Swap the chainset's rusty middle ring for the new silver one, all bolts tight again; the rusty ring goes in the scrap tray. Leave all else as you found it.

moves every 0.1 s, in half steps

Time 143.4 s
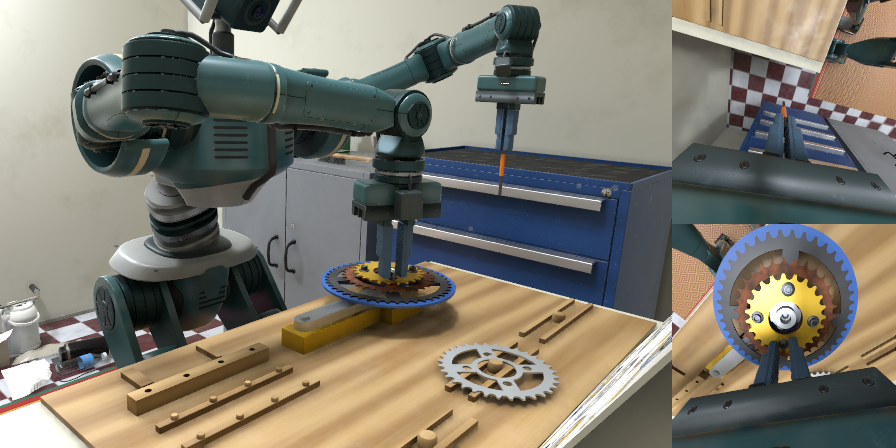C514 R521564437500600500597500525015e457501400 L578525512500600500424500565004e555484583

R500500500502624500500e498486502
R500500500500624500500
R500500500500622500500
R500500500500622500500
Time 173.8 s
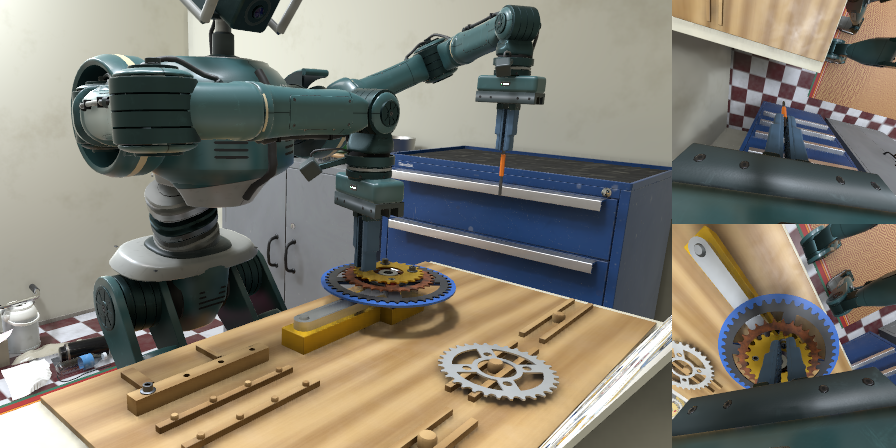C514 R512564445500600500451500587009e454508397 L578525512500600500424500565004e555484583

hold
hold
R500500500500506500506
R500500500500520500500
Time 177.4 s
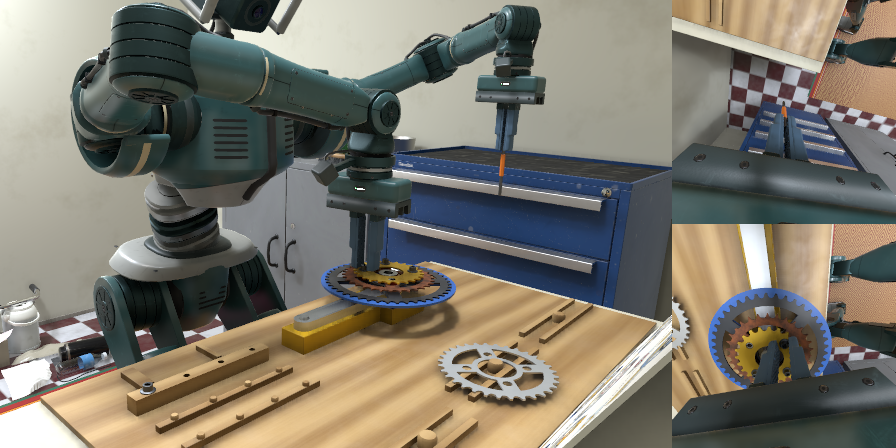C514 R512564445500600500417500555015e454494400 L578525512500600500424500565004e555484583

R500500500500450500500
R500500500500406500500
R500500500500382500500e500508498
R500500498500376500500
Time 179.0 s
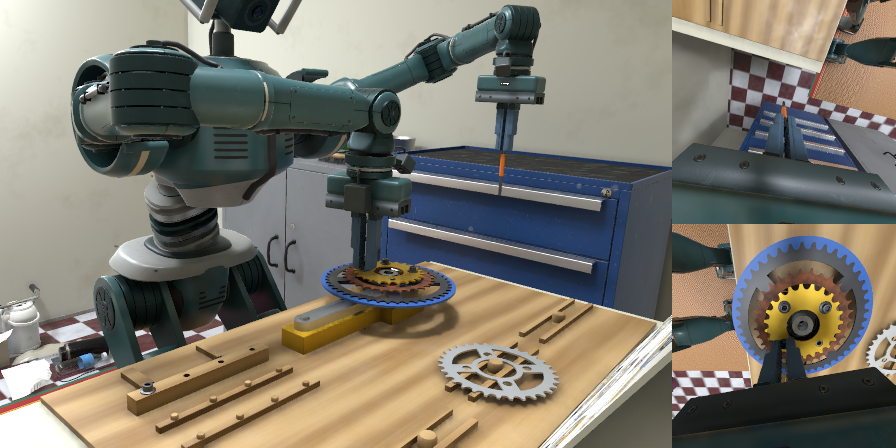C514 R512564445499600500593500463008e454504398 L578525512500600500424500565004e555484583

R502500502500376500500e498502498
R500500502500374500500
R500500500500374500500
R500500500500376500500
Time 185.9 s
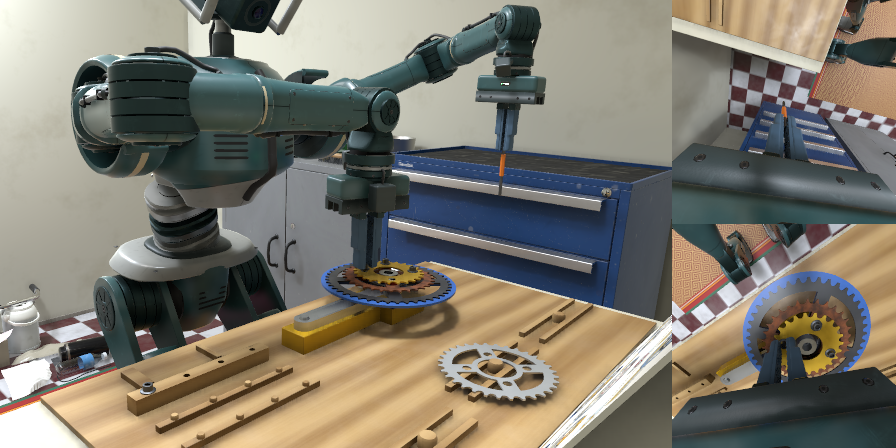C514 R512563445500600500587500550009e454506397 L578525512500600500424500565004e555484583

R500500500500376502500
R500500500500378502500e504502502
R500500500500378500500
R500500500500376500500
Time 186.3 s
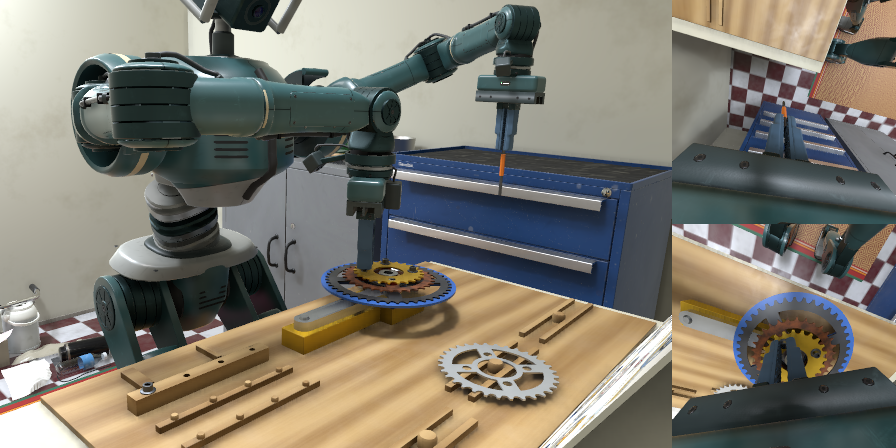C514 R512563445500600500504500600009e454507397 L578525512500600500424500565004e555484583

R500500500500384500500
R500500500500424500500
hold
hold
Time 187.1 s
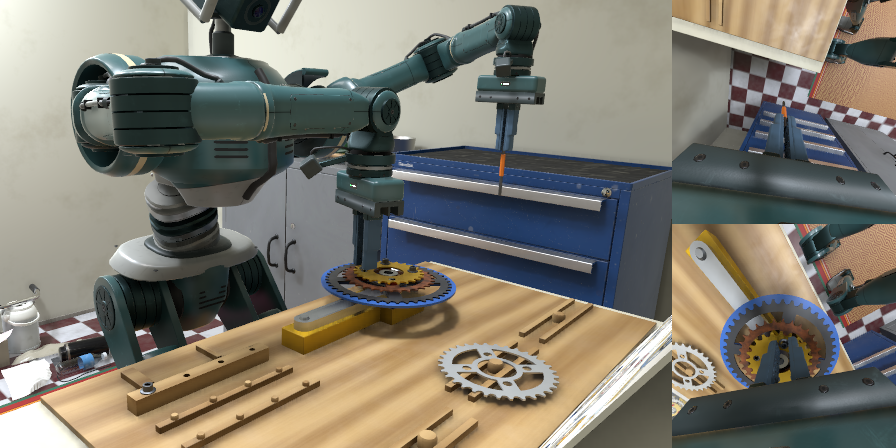C514 R512563445500600500456500590014e455508397 L578525512500600500424500565004e555484583

R500500500502598500500e498490500
R500500500500618500500
R500498500500622500500
R500500500500622500500
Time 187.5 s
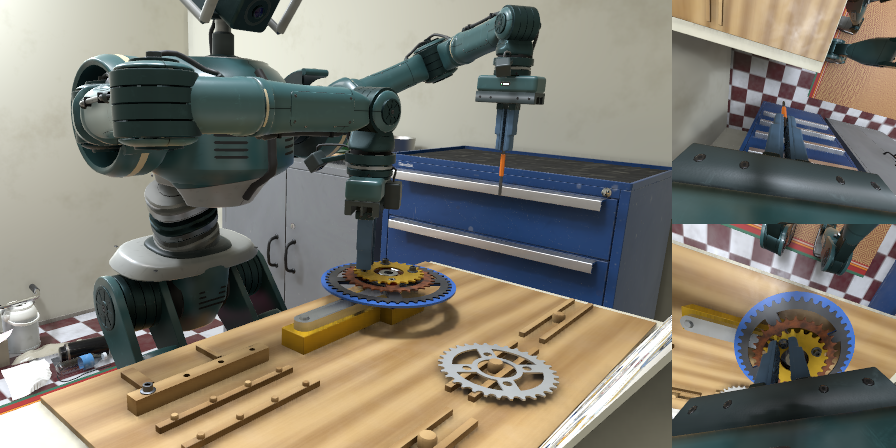C514 R512563445500600500531500595014e454507397 L578525512500600500424500565004e555484583

R500500500500624500500
R500500500500624498500
R500500500500622498500
R500500500500622500500e498488500
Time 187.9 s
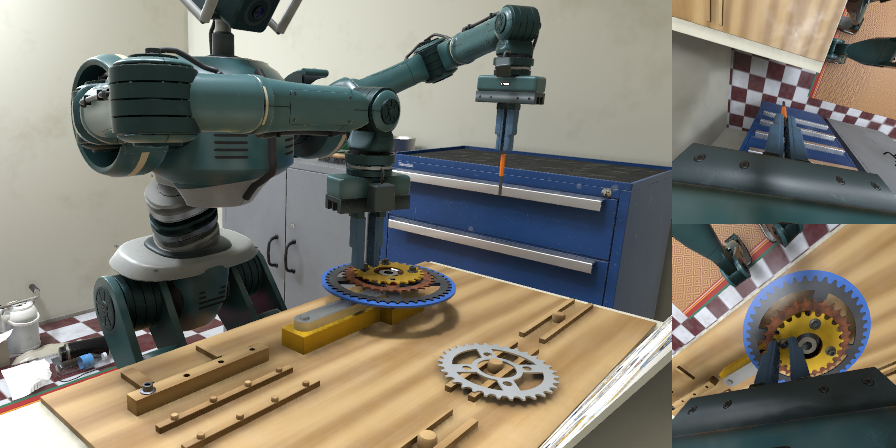C514 R512563445500600500593500536014e454506397 L578525512500600500424500565004e555484583

R500500500502624500500
R500500500500622500500
R500500500500622500500
R500500500500622500500
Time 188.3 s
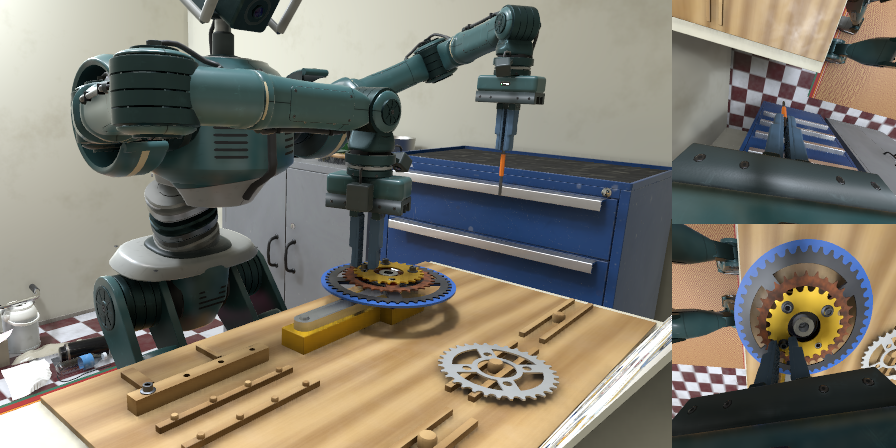C514 R512563445500600500587500450014e454504398 L578525512500600500424500565004e555484583

R500500500500622498500e496486500
R500500500500622498500
R500500500500622500500
R500500500500624500500
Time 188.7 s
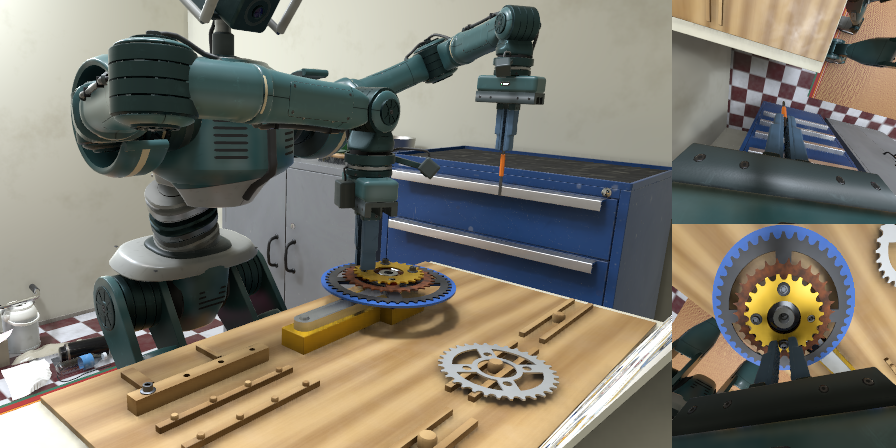C514 R512563445500600500516500401014e454501398 L578525512500600500424500565004e555484583

R500500500500622500500
R500500500500622500500e498482502
R500500500500622500500
R500498500500624500500
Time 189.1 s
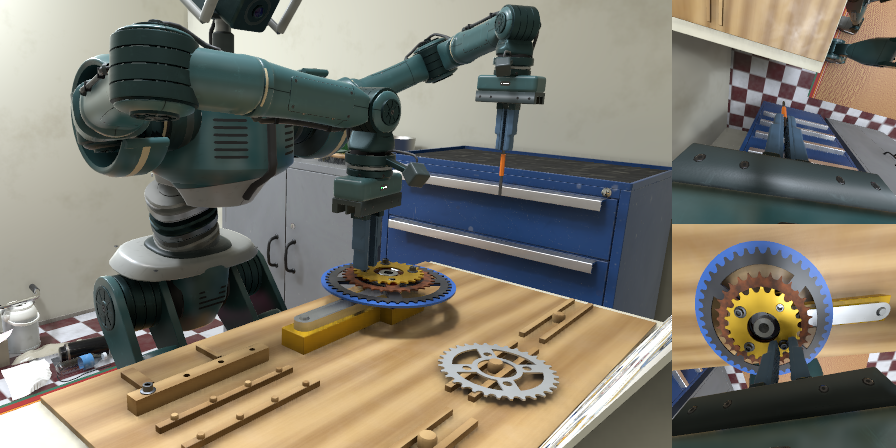C514 R512563445500600500434500425014e454498399 L578525512500600500424500565004e555484583

R500500500500624500500
R500500500500622498500
R500500500500622498500
R500500500500622500500
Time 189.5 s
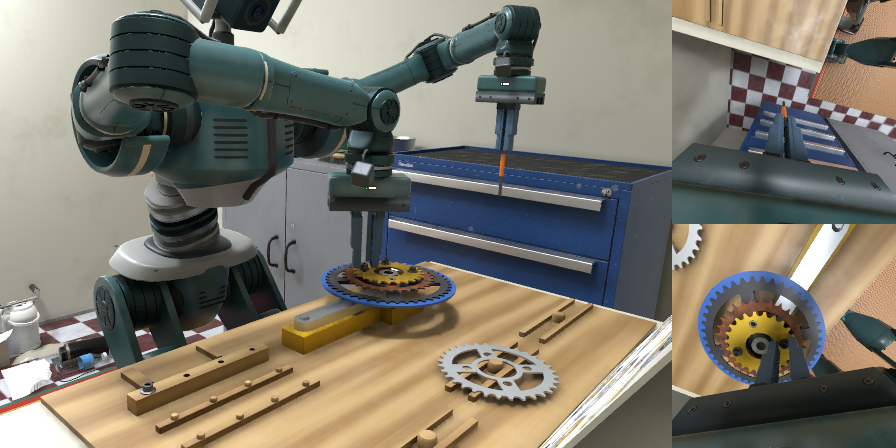C514 R512563445500600500400500504014e454496399 L578525512500600500424500565004e555484583

R500500500502614500500e500482506
R500500500500572500500
R498500500500528500500
hold
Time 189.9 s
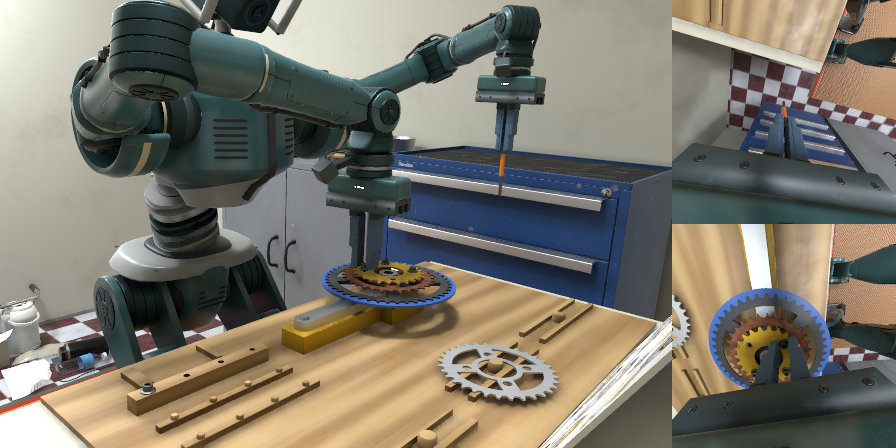C514 R512563445500600500416500555014e454493400 L578525512500600500424500565004e555484583

hold
R502498500500450500486
R502498500500400500500
R500500500500378500500
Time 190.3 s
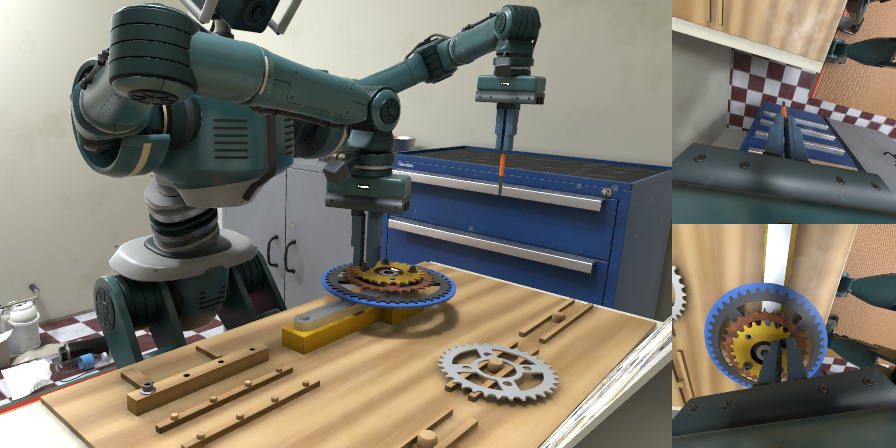C514 R512563445500600500403500524008e454495399 L578525512500600500424500565004e555484583

R500500498500378500500
R500500500500376500500
R500500500498376500500e502510498
R502500500500376500500
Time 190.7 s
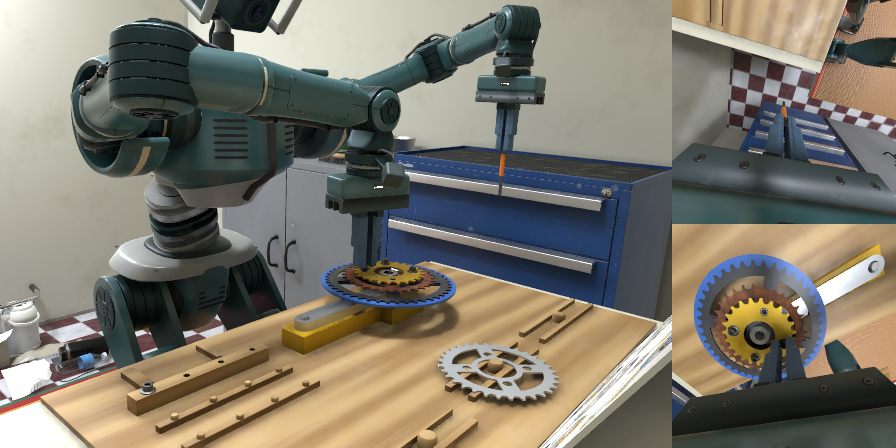C514 R512563445500600500420500439007e454498398 L578525512500600500424500565004e555484583

R502500500500378500500
R502500500500376500500
R502500500500376498500
R502500500500376500500e498504498
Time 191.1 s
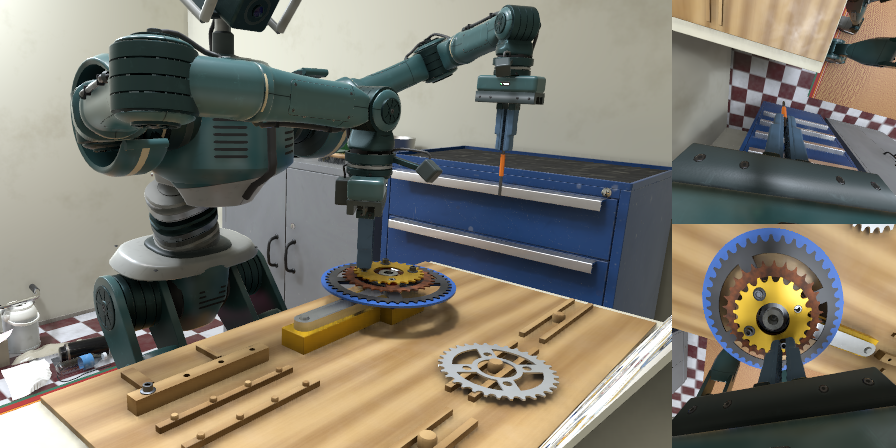C514 R512563445499600500486500401007e454501398 L578525512500600500424500565004e555484583

R502500500500376500500
R502500500500376500500
R502500500500376500500
R502500500500376500500
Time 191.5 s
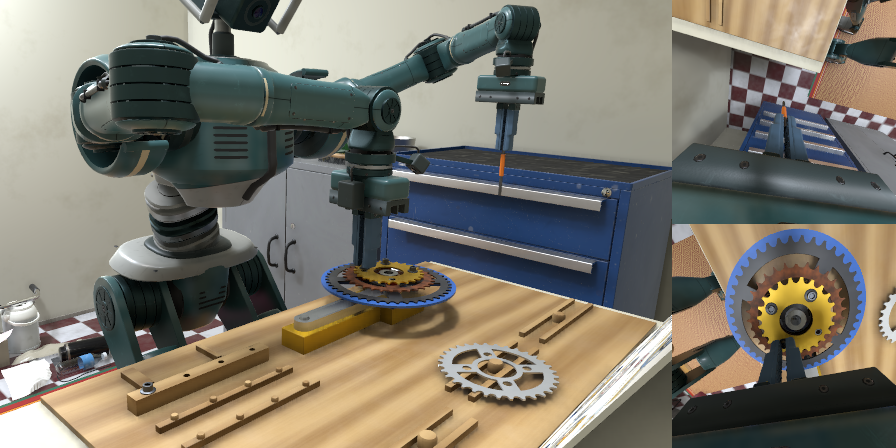C514 R512563445499600500576500435007e454503398 L578525512500600500424500565004e555484583

R502500500500376500500
R500500500500376500500e498504498
R500500500500376500500
R500500500500376500500
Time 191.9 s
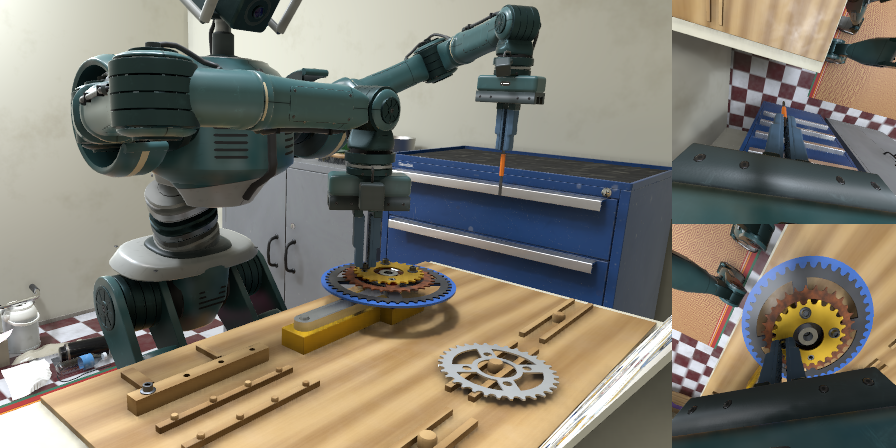C514 R512563445500600500598500519007e454505397 L578525512500600500424500565004e555484583

R500500502500376500500
R500500500500378500500
R500500500500376502500
R500500500500376502500e500500500
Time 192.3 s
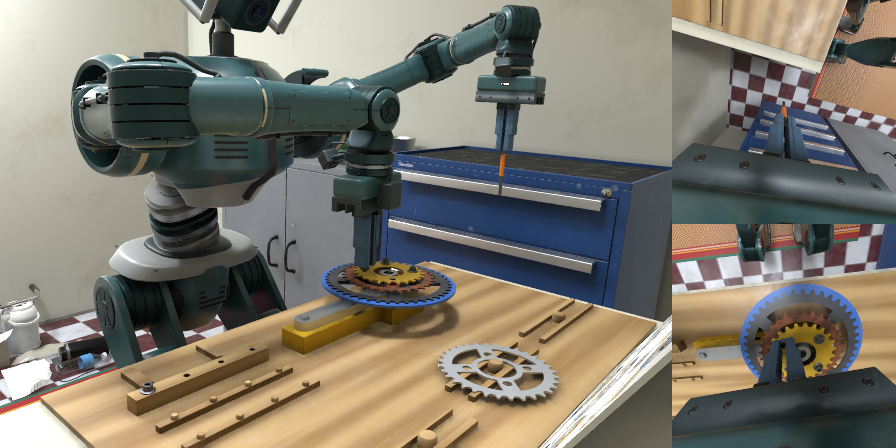C514 R512563445500600500547500588007e454507397 L578525512500600500424500565004e555484583

R500500502500376500500
R500500500500376500500
R500500500500384500500
R500500500500426500500
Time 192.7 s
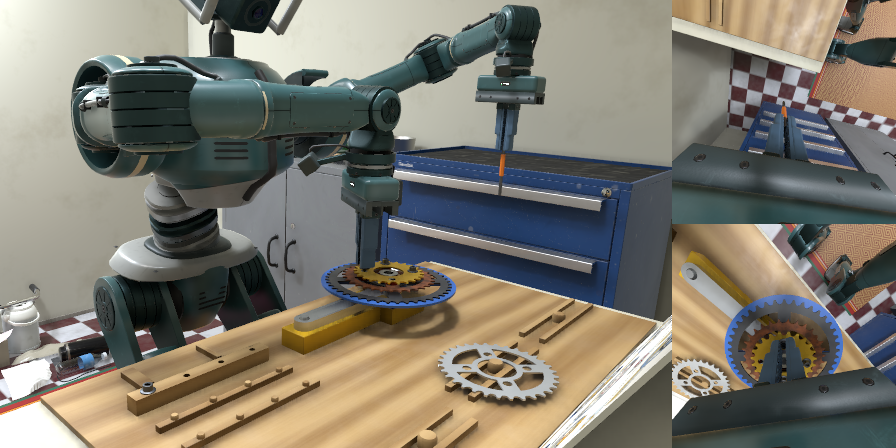C514 R512563445500600500463500593007e454508397 L578525512500600500424500565004e555484583

R500500500498470500500
hold
hold
R500498500
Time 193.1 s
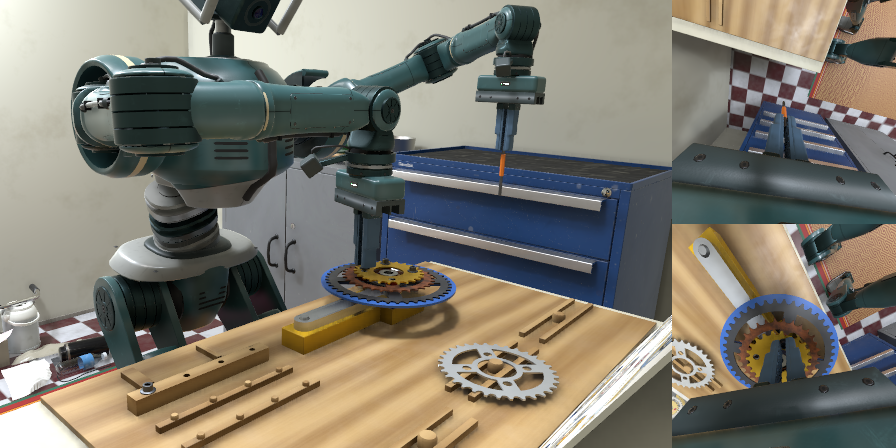C514 R512563445500600500451500587007e454508397 L578525512500600500424500565004e555484583

R500492500
R500488500
R500488500
R500492500
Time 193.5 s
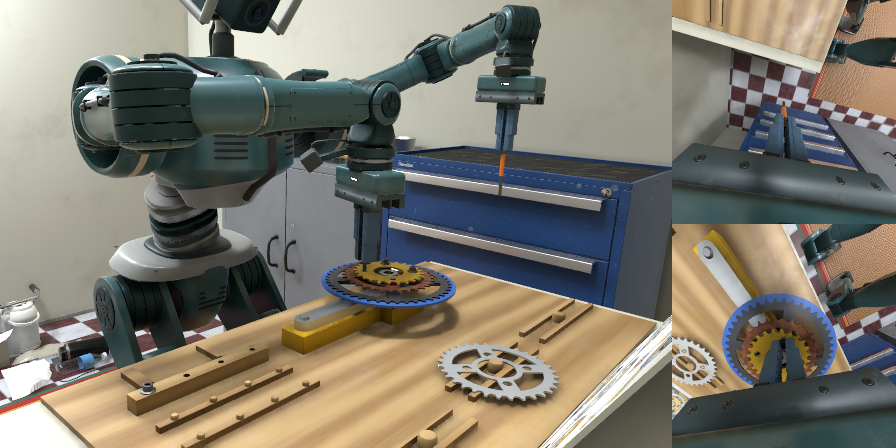C514 R512561445500600500451500587007e454507397 L578525512500600500424500565004e555484583

R500496500
hold
hold
R482488480500546500500
R464478456502590500500
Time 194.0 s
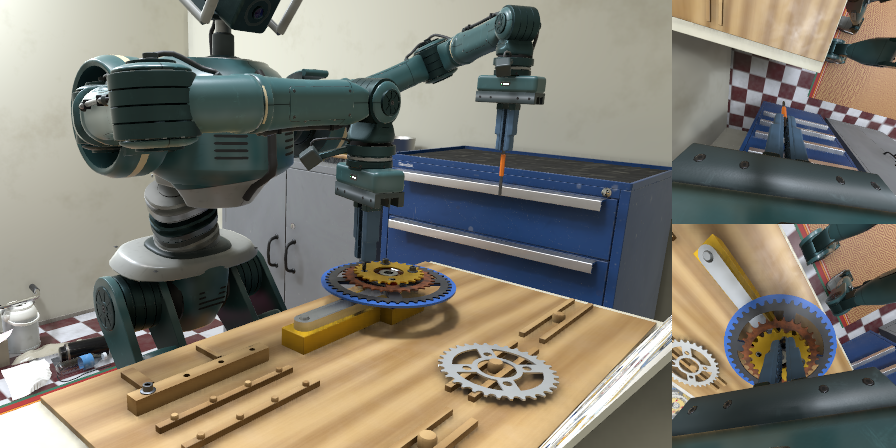C514 R511560444500600499461500592007e453507397 L578525512500600500424500565004e555484583

R449482436502612500500e424480467
R443494429500612500500e414486467
R439498427500612500500
R439500425500610500500
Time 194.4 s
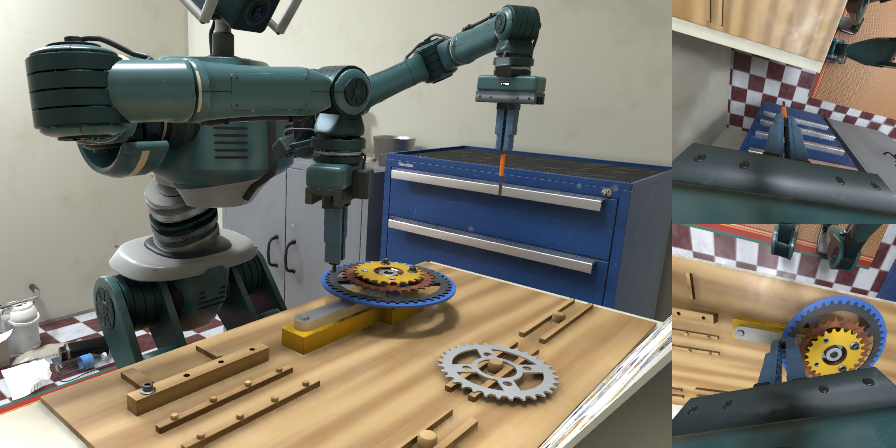C514 R500557429500600500540500592007e436504390 L578525512500600500424500565004e555484583

R439500425500612502500
R441500425500612502500
R441500425500612500500
R439500423500612500500e410500499
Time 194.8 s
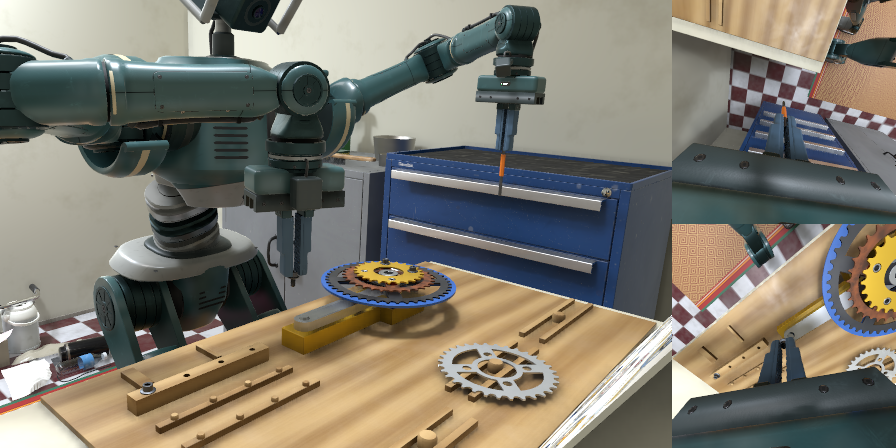C514 R487557414500600500594500534007e417506387 L578525512500600500424500565004e555484583

R439500423500612500500e416498505
R441500425500612500500
R439500425500612500500
R439500425500612500500
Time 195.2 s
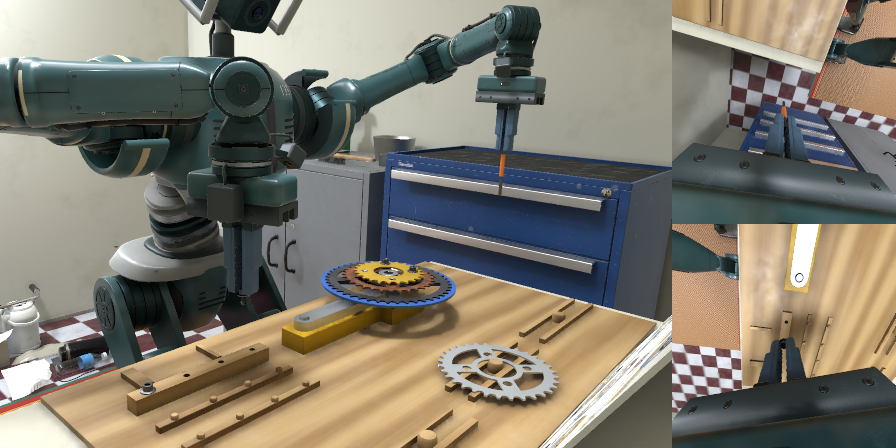C514 R474557398500600500589500455007e400507388 L578525512500600500424500565004e555484583

R443506429500612500500
R451518440500612502500
R468544460500610502500e468508510
R484564480500604500500
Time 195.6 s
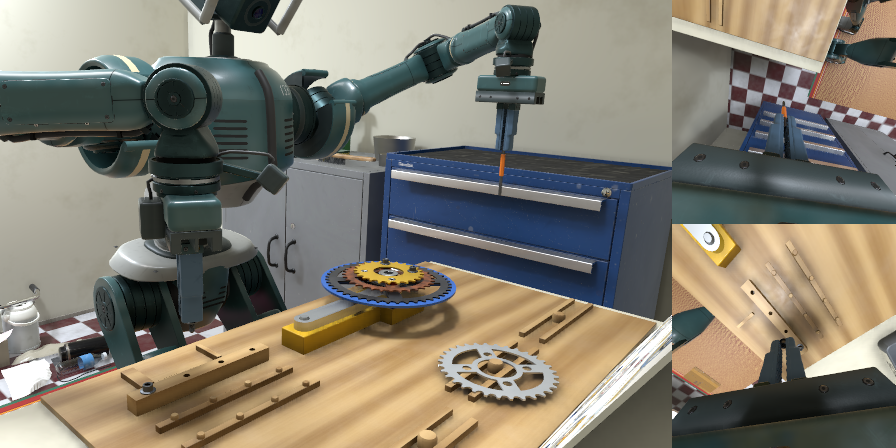C514 R464562385500600500528501404007e389509391 L578525512500600500424500565004e555484583

R496552492500566500500
R498528498500526500500
hold
R500502502
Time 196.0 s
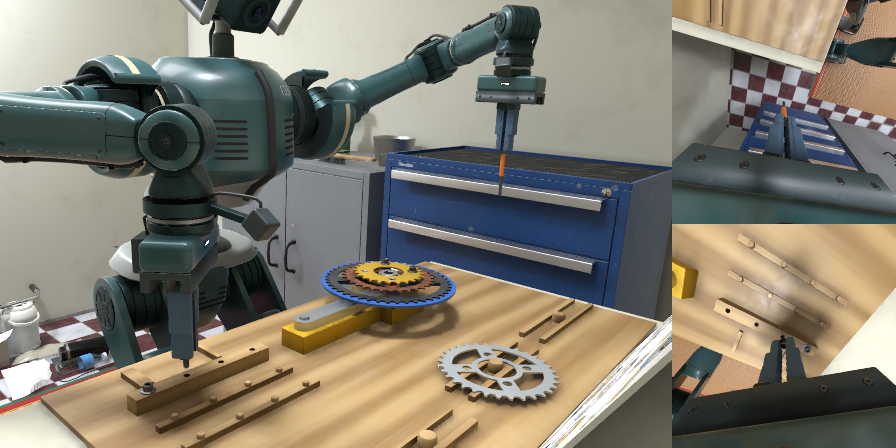C514 R463569384500600500498500400007e389511391 L578525512500600500424500565004e555484582

hold
hold
hold
R504506500
R506512502
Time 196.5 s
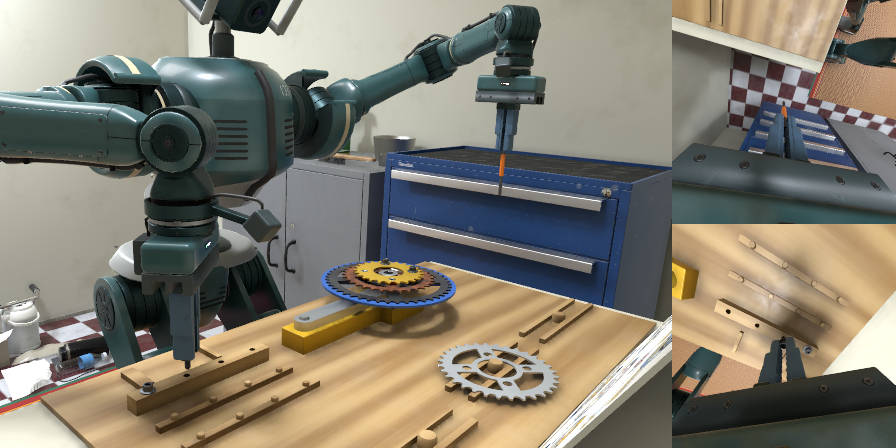C514 R464570384500600500499500400007e389511391 L578525512500600500424500565004e555484582

R504512502
R500508500
R496504500
hold
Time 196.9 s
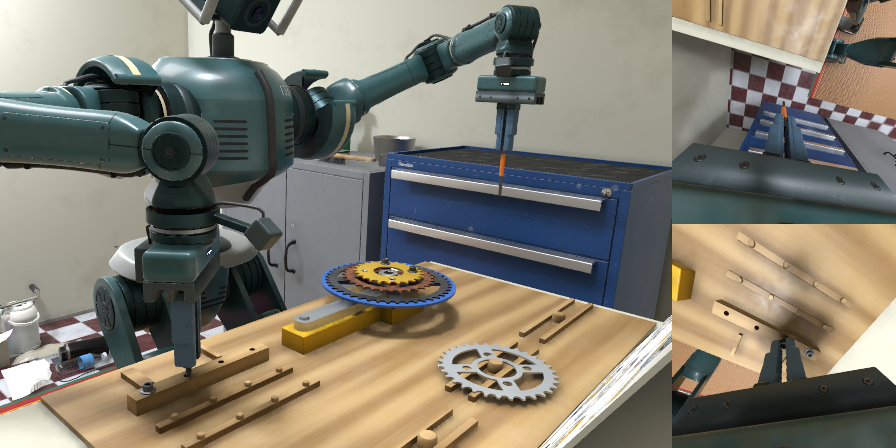C514 R464571385500600500499500400007e389511391 L578525512500600500424500565004e555484582

R496500500
hold
R500500500
R502500500
hold
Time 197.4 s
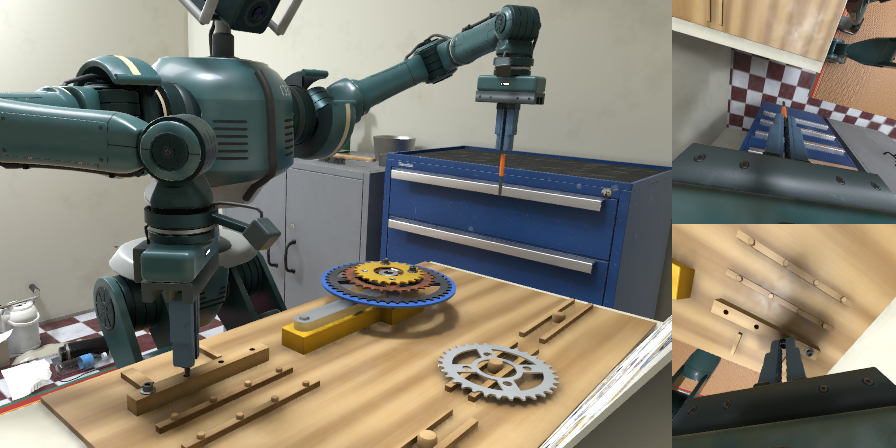C514 R463571385500600500499500400007e389512391 L578525512500600500424500565004e555484582

hold
hold
R500502500
R500504500
R500508500
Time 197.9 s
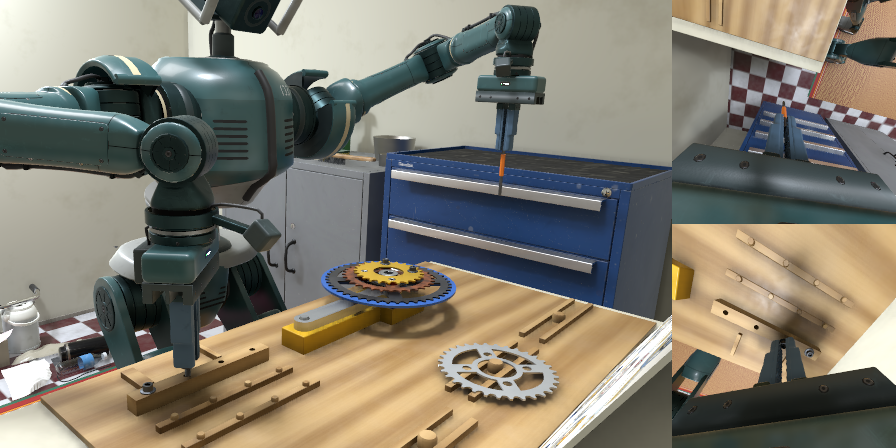C514 R463572385500600500499500400007e389512391 L578525512500600500424500565004e555484582

R500510500
R502510500
R502510500
hold
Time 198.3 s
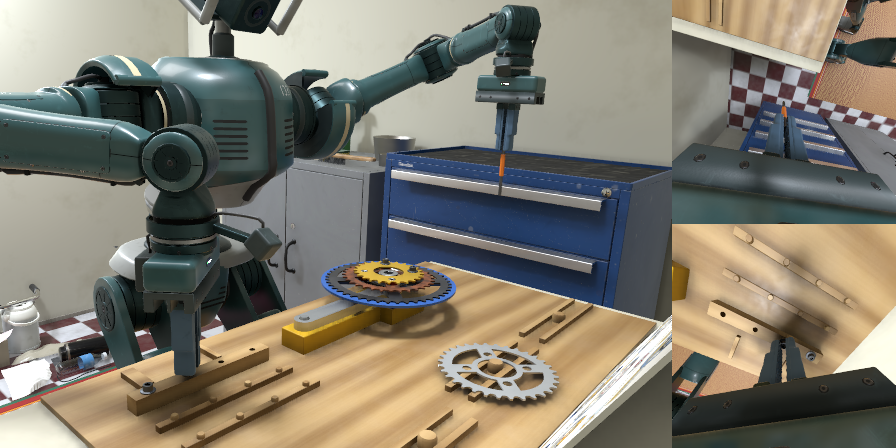C514 R464574385500600500499500400007e389512391 L578525512500600500424500565004e555484582

R500504498
hold
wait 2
R500500500498500500511
hold
